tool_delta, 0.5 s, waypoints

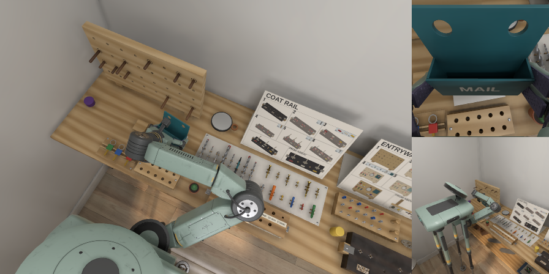R -78 881 387, 31 80 51, 84 2 -55, 115. Base. Camera 1100, 6 92 40, 100 -7 0

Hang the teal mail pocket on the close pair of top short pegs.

R502463501509507485495 B500500500
